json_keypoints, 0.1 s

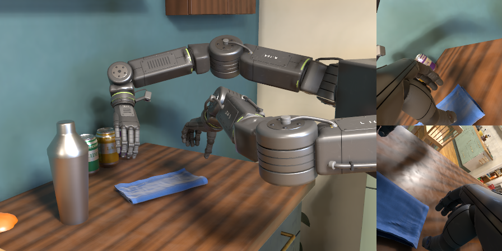R 588 -331 112, 13 2 -99, -16 99 0, 45, tips 13 10 104, 17 68 105, 3 68 105, -11 69 102, -23 70 92. L 403 -307 111, 9 -27 -96, -26 92 -28, 46, tips 12 -10 105, 18 -68 105, 4 -68 105, -11 -69 103, -23 -71 92. Camera 648 702 444, -20 -95 -25, -98 21 -2
{"right": {"points": [572.6, -333.7, 231.1, 593.4, -363.6, 112.2, 582.9, -299.0, 112.1], "thumb": [12.6, 10.3, 104.4], "index": [17.4, 68.3, 105.1], "middle": [3.2, 68.4, 105.0], "ring": [-10.6, 68.5, 102.0], "little": [-22.8, 70.4, 91.6]}, "left": {"points": [392.9, -274.6, 226.0, 394.8, -276.7, 101.7, 412.1, -337.3, 120.3], "thumb": [12.5, -10.0, 104.7], "index": [17.6, -68.2, 105.4], "middle": [3.6, -68.4, 105.1], "ring": [-10.9, -69.0, 102.6], "little": [-22.8, -70.6, 91.7]}}

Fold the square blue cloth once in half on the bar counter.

{"done": true}
